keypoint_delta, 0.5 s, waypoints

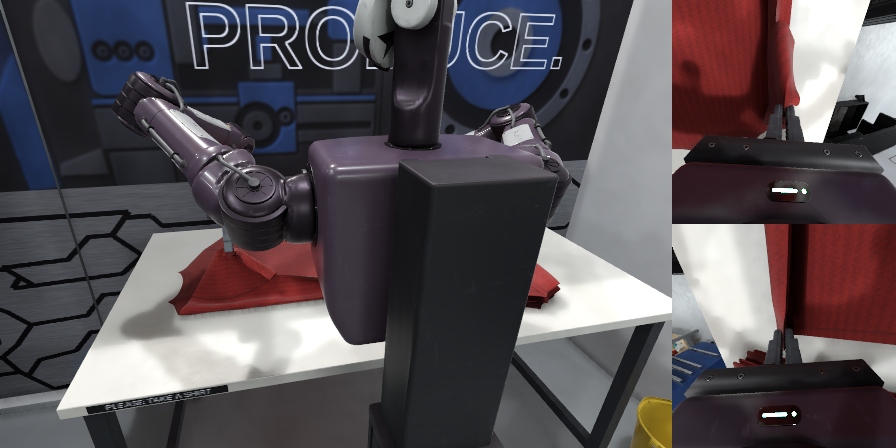R 229 541 916, 8 92 -39, -19 39 90, 4. L -273 443 840, 9 92 -39, 19 -40 -90, 5. Base. Camera 1400, 0 41 91, 100 -1 0

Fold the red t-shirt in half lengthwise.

R521499481501502504503499495 L523500476502498495499502503 B524521493
